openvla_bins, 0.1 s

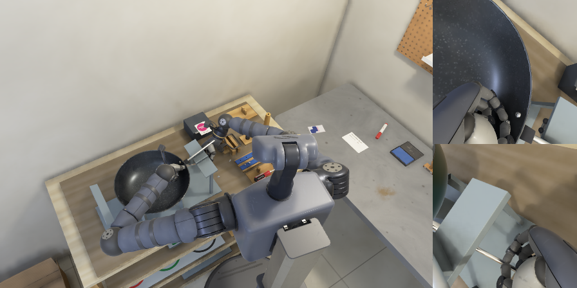R -45 95 1688, -2 99 -11, -71 7 70, 0, tips 17 41 105, 19 56 107, 7 45 63, -11 43 56, -22 42 51. L -153 106 1586, 64 -8 77, 74 -22 -64, 0, tips 17 -36 105, 19 -54 108, 7 -44 66, -10 -42 58, -22 -41 53. Base. Camera 1478, 2 -62 -78

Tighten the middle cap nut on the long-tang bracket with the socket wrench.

128 128 128 118 129 120 0 128 128 128 128 128 128 128 128 128 128 128 128 128 128 128 128 128 128 128 128 128 0 128 128 128 128 128 128 128 128 128 128 128 128 128 128 128 128 128 128
